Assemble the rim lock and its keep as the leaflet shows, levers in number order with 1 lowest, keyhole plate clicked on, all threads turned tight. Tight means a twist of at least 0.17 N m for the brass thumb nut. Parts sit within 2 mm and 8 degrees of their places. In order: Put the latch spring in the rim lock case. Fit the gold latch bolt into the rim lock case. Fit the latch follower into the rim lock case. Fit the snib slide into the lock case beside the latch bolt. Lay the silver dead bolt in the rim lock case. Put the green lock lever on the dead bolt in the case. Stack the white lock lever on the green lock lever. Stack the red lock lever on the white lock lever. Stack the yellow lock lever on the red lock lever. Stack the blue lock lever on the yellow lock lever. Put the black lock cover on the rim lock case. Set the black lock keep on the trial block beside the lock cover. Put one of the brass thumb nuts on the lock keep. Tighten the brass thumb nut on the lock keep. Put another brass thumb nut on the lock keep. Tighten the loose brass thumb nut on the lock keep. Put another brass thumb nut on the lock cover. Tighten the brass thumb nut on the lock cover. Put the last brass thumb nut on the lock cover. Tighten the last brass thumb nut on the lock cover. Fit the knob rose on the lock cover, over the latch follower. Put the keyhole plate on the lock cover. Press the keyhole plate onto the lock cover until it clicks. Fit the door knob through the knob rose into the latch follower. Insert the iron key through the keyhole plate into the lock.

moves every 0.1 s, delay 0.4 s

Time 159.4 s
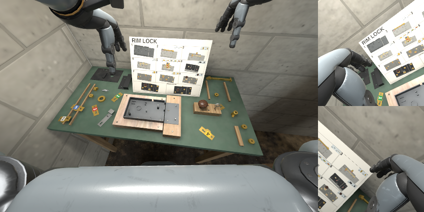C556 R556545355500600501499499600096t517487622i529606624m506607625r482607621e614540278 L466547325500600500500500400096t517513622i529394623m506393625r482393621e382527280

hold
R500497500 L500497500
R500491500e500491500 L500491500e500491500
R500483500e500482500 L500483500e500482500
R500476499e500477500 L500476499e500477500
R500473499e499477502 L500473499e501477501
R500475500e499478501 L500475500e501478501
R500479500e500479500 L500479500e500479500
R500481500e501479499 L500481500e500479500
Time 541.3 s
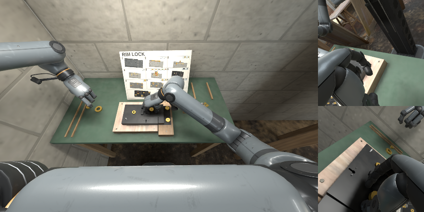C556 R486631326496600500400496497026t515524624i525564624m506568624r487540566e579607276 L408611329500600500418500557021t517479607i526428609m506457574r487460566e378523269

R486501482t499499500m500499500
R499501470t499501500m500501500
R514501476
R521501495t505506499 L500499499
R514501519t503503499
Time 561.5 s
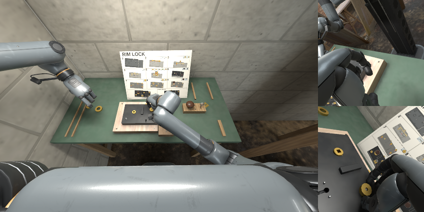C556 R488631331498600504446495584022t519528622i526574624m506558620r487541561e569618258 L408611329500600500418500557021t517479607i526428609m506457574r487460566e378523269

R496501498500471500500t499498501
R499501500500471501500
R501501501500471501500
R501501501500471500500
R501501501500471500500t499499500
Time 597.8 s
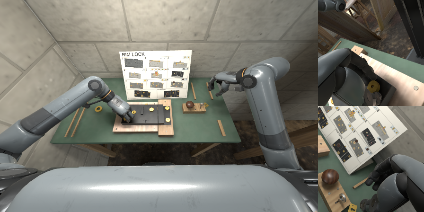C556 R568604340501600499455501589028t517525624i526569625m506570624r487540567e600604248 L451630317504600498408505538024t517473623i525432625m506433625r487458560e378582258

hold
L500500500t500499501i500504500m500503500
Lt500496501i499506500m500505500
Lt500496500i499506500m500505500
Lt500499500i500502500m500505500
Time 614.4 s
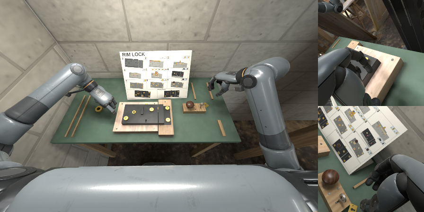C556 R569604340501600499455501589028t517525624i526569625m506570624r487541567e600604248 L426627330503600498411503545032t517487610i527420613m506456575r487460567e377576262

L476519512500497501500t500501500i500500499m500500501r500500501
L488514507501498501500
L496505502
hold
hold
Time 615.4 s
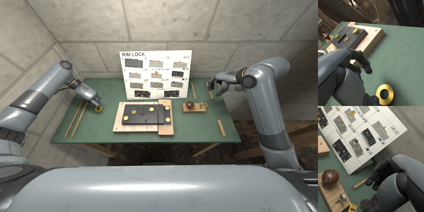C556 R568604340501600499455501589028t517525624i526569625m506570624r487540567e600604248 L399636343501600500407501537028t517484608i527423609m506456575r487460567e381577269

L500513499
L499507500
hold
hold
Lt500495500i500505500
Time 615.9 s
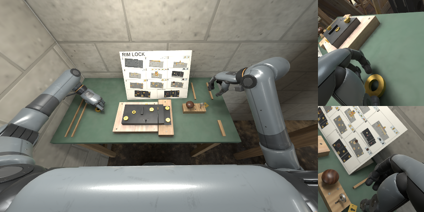C556 R569604340501600499455501589028t517525624i526569625m506570624r487541567e600604248 L399649344501600499407501537028t517484608i527423609m506456575r487460567e385582272

hold
Lt500495500i500505500
Lt500500499i500501500m500500499
Lt500497499i500504499m500500498r500500498
Lt501494499i500507498m500500497r500500497
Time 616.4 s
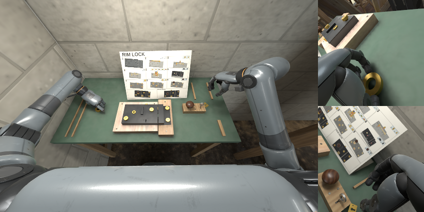C556 R568604340501600499455501589028t517525624i526569625m506570624r487541567e600604248 L399651344501600500407501537025t517482608i527425609m506456575r487460567e385583273

L500501500t501493499m500500497r500500497
Lt501492499i500508498m500500497r500500497
Lm500500497r500500497
Lm500500497r500500497
Lm500500497r500500497
L500498500
L501493500m500500497r500499497e496494499
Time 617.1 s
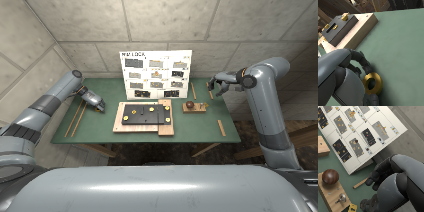C556 R568604340501600499455501589028t517525624i526569625m506570624r487541567e600604248 L399651344501600500407501537023t517481607i526427609m506456571r487460563e385583273

L501490500500500501500
L500490500t501492498m500500497r500499498
L506488498500502500500
L515482497500505499500
L526480494499507500500m500499499r500499499
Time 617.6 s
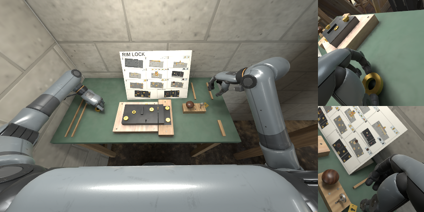C556 R569604340501600499455501589028t517525624i526569625m506570624r487540567e600604248 L399649344500600500407500537023t517481608i526427609m506456566r487459558e385582272

L537483491499509500500
L544486489500510500500
L546488489500511500500
L547489489499511500500
L547489489499510499500
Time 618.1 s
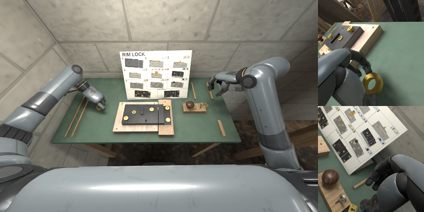C556 R569604340501600499455501589028t517525624i526569625m506570624r487541567e600604248 L408641342499600499410500544023t517480608i526427609m506456564r487458557e383580271

L546489489499510499500
L546489489499511500500
L547489489500511500500
L546490489500510500500
L544495490499509499500e515505516
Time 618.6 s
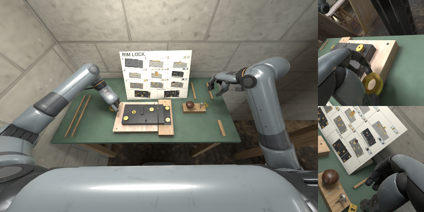C556 R569604340501600499455501589028t517525624i526569625m506570624r487541567e600604248 L433634336499600499421500561023t517480608i526427609m506455564r486458556e385582272

L539503491499509499500
L528507493500507500500
L512506497
L502504499
L499502499500500499500
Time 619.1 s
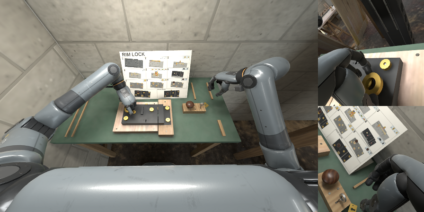C556 R568604340501600499455501589028t517525624i526569625m506570624r487541567e600604248 L457630330499600498434500575023t517480608i526427609m506455564r486458556e392585280

hold
hold
hold
L500500501
L499501501500501500500
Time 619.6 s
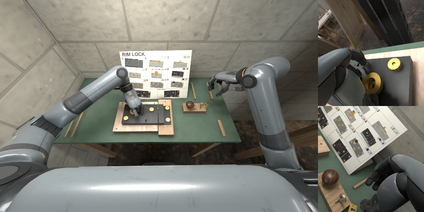C556 R569604340501600499455501589028t517525624i526569625m506570624r487541567e600604248 L463633328499600499438500578023t517480608i526427609m506455564r486458556e396587282

L499502501501502499500
L500503501
L500504500500500500500
L500504500
L500504500
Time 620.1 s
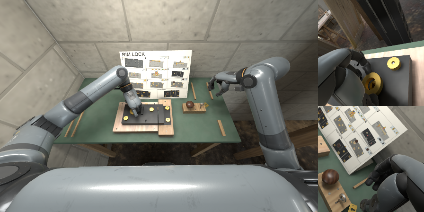C556 R569604340501600499455501589028t517525624i526569625m506570624r487541567e600604248 L462633329499600499438500579023t517480608i526427609m506455564r486458556e396587282

hold
hold
hold
Rt500496501i501505501m500496498
Rt500485501i502517502m500484487
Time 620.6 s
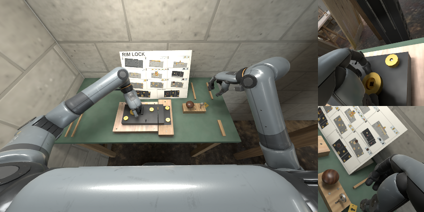C556 R569604340501600499455501589028t517525624i526569625m506570624r487540567e600604248 L462635329500600499439500579023t517480608i526427609m506455564r486458556e396588282

Rt500472500i503528500m500475468
Rt500469497i503528497m500482463
Rt500477497i502519497m500492468
Rm500498485
Rm500498494
Rm500500496
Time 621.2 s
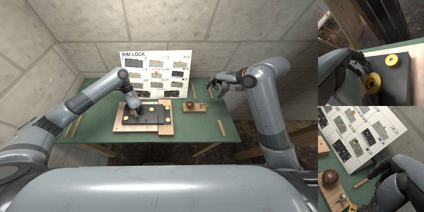C556 R569604340501600499455501589049t517504625i528592626m506547600r487541567e600604248 L462635329500600499439500579023t517480608i526427609m506455564r486458556e396588282

R501502501t500508502i499493502m500501497 Lt501494499i499506498
R504514503t500514502i499487502 Lt501498500i500502500
R507528507t500516499i499485500 Lt500501500i500499500
R510538510501500500500t500512495i499490497 Lt500501500i500499500
R511544511501500501500t500510488i499491490 Lt500502500i500498500
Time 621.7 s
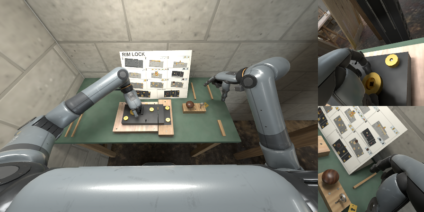C556 R569604340501600499455501589070t517488622i529605624m506543576r487541567e600604248 L462635329500600499439500579023t517480608i526427609m506455564r486458556e396588282

R511546511501500501500t500511486i499489485
R511544511t500510490i499489488
R510537509501500500500t500502500i500499500 Lt500501500
R507529507t501508498i500493499m500500498r500500498
R504516504t500501498i500498498m500499500r500499500
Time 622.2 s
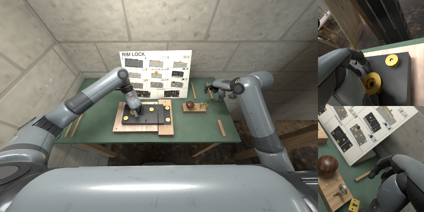C556 R573622345500600500455500589037t517510615i527583618m506544575r487541567e598606243 L462635329500600499439500579026t517482608i527425609m506455564r486458556e396588282

Rt500500497i500500496m500500501 L500499500
R500500500t500499499i500500498m500500501r500500501 L500491500
L499481500500499500500
Rt500501500 L491477500500493500500m500501505r500501504
L481477500500487500500m500500506r500502506
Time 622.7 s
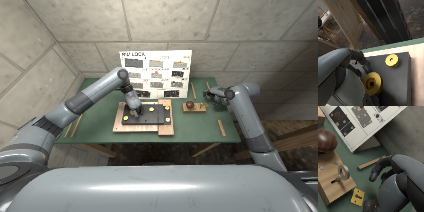C556 R577637349499600501455499589023t518519608i526574610m506543574r487540566e595608242 L462635329500600499439500579027t517483608i527424609m506455564r486458556e396588282

L469479500500481500500m500500506r500502507
L460481499500478500500m500500506r500501506
L456484499500477500500m500501505
L456485499501477500500r500500502
L455485500501477500500r500500501
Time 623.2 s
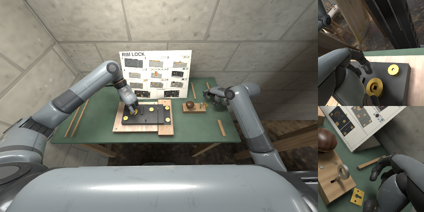C556 R577637349499600501455499589023t517519608i526573609m506544575r487540567e595608241 L457625329500600499429500570027t517484608i527424609m506456569r487459561e391585280

L456486500500477500500m500500501
L457487499500478500500
L459487499500479501500
L465489500500482501500
L473491500500486500500
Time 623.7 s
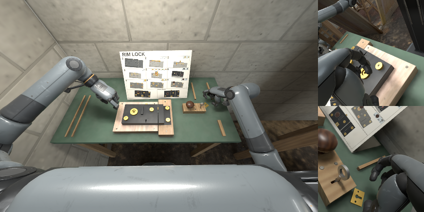C556 R577637349499600501455499589023t517519608i526573609m506544575r487540567e595608242 L432616329500600500405500533027t517484608i527424609m506457574r487460566e377576262

L485495500500493500500
L495499500
hold
hold
hold
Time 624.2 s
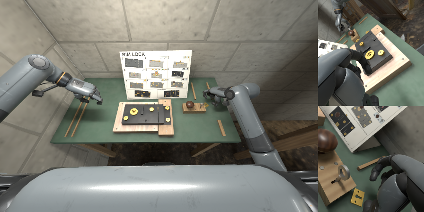C556 R577637349499600501455499589023t517519608i526573609m506544575r487540567e595608242 L414610329500600500400500500027t517484608i527424609m506457575r487460566e371567247

hold
R500513502
R500526505
R500529504
R500525501
R501519499
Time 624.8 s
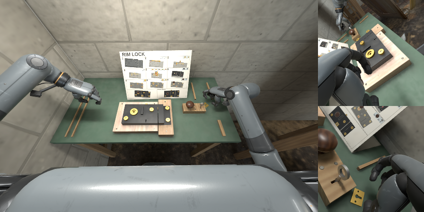C556 R577637349499600501455499589023t517519608i526573609m506544575r487540567e595608242 L413610329500600500400500500027t517484608i527424609m506457575r487460566e371567246

R500514499
R500507500
hold
R500503500
hold
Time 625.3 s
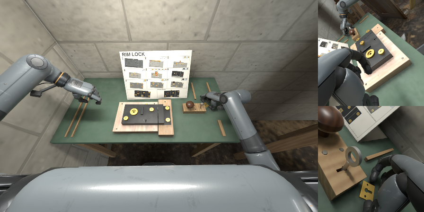C556 R577650350499600501455499589023t517519608i526573609m506544575r487540567e593610241 L413610329500600500400500500027t517484608i527424609m506457575r487460566e371567246

R500503500t500502501i500498501
Rt500504501i500496501
Ri500495501
Rt500504500i499495500
Ri499495500
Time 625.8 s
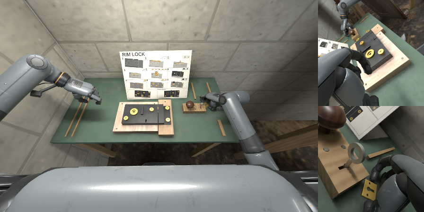C556 R577651350499600501455499589023t517519607i526573608m506544575r487540567e592610241 L413610329500600500400500500027t517484608i527424609m506457575r487460566e371567247

Rt500503500i499495500
Rt500499500i500499499
R500504500500499500500t501502500i500497499m500500498r500500498
Rm500500497r500500497
R500503500500500500500t501503500i500496499m500500497r500500497
Rt500503500m500500497r500500497
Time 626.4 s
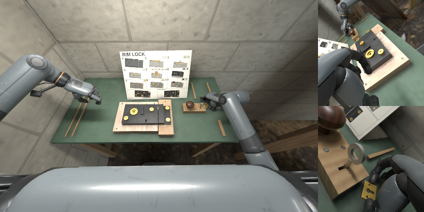C556 R577651350499600501455499589017t517522607i526567609m506544575r487540567e593610241 L413610329500600500400500500027t517484608i527424609m506457575r487460566e371567247

hold
Rm500500497r500501498
R500503500
R500497500
R500490500
R500478500e502498502
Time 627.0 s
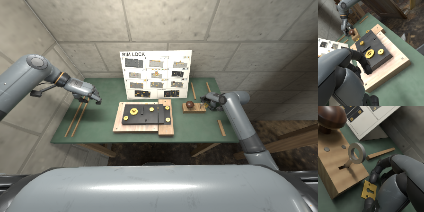C556 R577651351500600501454499589016t517523607i526567609m506544570r487540562e593610242 L413610329500600500400500500027t517484608i527424609m506457575r487460566e371567247

R500470499500501500500i500495498m500500499r500500498e502498502
R503477496500509500500t500505498i499493498m500500498
R507490494500518500500
R509500492500523501500t501506497i500492497m500500497r500501498
R511504491500524501500
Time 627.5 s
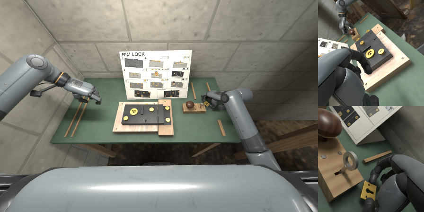C556 R577645350499600501454499589016t517523608i526567609m506544568r487541561e593610241 L413610329500600500400500500027t517484608i527424609m506457575r487460566e370567246

R511507491500523500500
R510508491500523500500t501506498m500501498r500501498
R509508492500523500500
R509508492500523500500
R509508491500523500500
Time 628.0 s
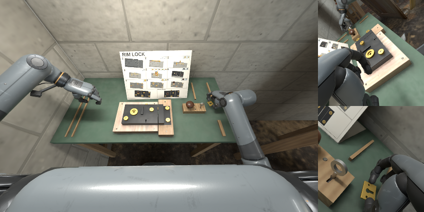C556 R581642346499600501490499599016t517523608i526567610m506544565r487542558e588613236 L413610329500600500400500500027t517484608i527424609m506457575r487460566e371567246

R509508491500521500500
R505505495500513500500
hold
hold
R501500500500500499500
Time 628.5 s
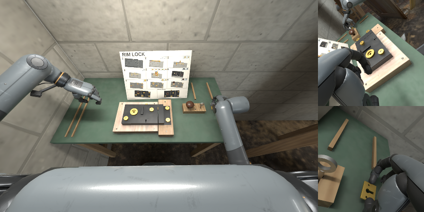C556 R587646342499600502533498594016t517523608i526567610m506545563r486543557e576618231 L413610329500600500400500500027t517484608i527424609m506457575r487460566e371567246

hold
hold
hold
R500502500500500503500
R501504501500500505500
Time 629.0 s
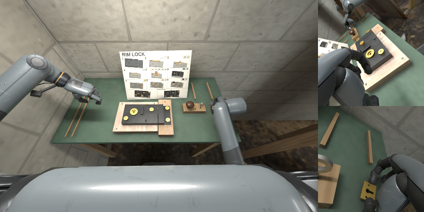C556 R588647341500600502540498591016t517523608i526567610m506545563r486543556e573619230 L413610329500600500400500500027t517484608i527424609m506457575r487460566e371567246

R501505500
R500505500
R500505500
R500504500
R500504500
R500504500
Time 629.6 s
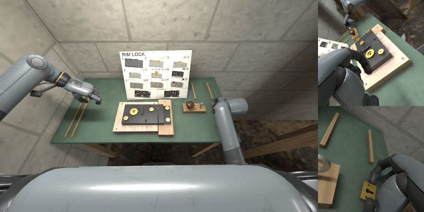C556 R588648341496600502540500591016t517523608i526567610m506545563r486543556e573619230 L413610329500600500400500500027t517484608i527424609m506457575r487460566e371567246

R500504499
R500500500
hold
hold
hold
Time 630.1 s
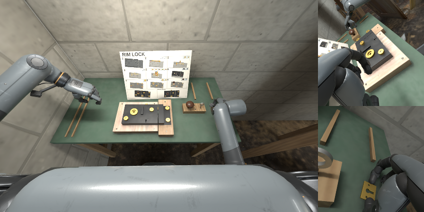C556 R588650341496600502540500591016t517523608i526567610m506545563r486543556e573619230 L413610329500600500400500500027t517484608i527424609m506457575r487460566e371567246

hold
hold
Rt501505498i499493497
R500500499t501502499i500497499
Rt500499500i500501500
hold
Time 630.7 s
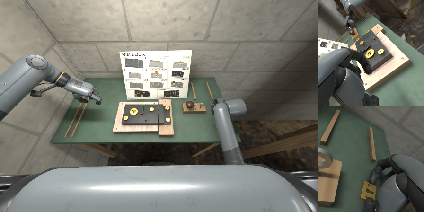C556 R588650341496600502540500591016t517524608i526567610m506545563r486543556e573619230 L413610329500600500400500500027t517484608i527424609m506457575r487460566e371567246

Rt500498500i500502500
Rt500495500i501506500m500499503r500499502
Rt500497500m500499507r500499505
Ri500503499m500498507r500499505
Rm500500506r500499505
R500496500m500500505r500499505
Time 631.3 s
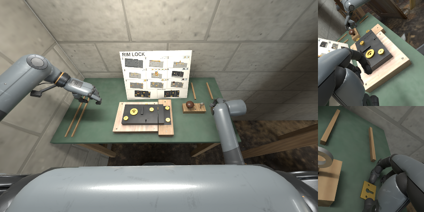C556 R588650341496600502540500591019t517522608i526569610m506545563r486543557e573619230 L413610329500600500400500500027t517484608i527424609m506457575r487460566e371567246

R500490500r500499504
R500488501500491500500r500499503
R500491501499479500500
R500493501500473499500
R500493501500471499500m500501501
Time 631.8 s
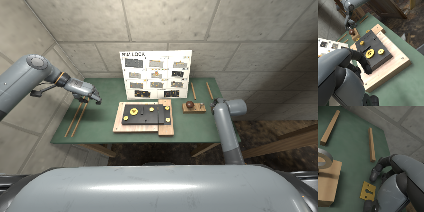C556 R588649341496600502540500591022t517519608i526573609m506543573r487541565e573619230 L413610329500600500400500500027t517484608i527424609m506457575r487460566e371567246

R500493500500471499500
R500492501501471500500
R500493501501471500500
R500493501500472499500
R499493501500472499500e519487515
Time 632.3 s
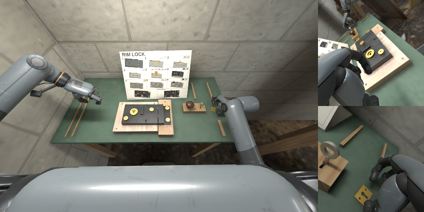C556 R587645341497600500499500600023t517519608i526573609m506544575r487540567e584614230 L413610329500600500400500500027t517484608i527424609m506457575r487460566e370567247

R500493501501471500500e515488517
R499492501501471500500
R499493501501471500500
R499493501501471500500
R499493501500472500500
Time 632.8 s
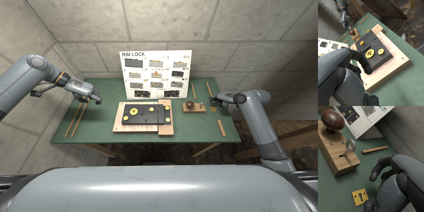C556 R587641342498600499447500585023t517519608i526573609m506544575r487540567e598605234 L413610329500600500400500500027t517484608i527424609m506457575r487460566e370567246

R499495500500480500500
R500498500
hold
R500500500500500500500
R500500500
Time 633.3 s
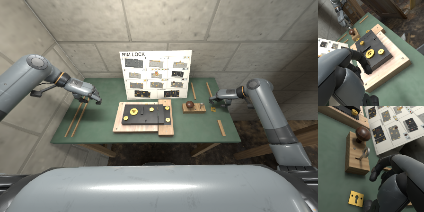C556 R587637342499600500411499545023t517519608i526573609m506544575r487540567e605599246 L413610329500600500400500500027t517484608i527424609m506457575r487460566e371567246

Rt500501500i500499500
R501510500t501503499i500498499
R501523500500499499500t500501499i500499500
R501528500t501504499i500497499m500500499r500500499
R501526500t500508498i499492497m500500497r500500497
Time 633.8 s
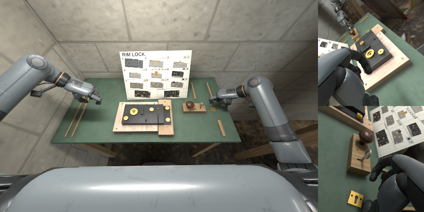C556 R586637342498600500409499542023t517519608i526573609m506544575r487540567e606598247 L413610329500600500400500500027t517484608i527424609m506457575r487460566e371567246

R500522500t500499500i500500501m500499500r500500499
R500516500t499497501r500500501
R500509500t500496501r500500502
hold
Rt500498501m500501500
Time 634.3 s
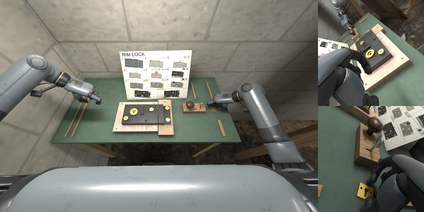C556 R587649342499600500409499541013t518526606i526567607m506544573r487540565e604600248 L413610329500600500400500500027t517484608i527424609m506457575r487460566e371567246

R500504499500500500500i500503501
hold
Ri500501501
Rt500503501i500496501
hold
Rt500504501i500496501
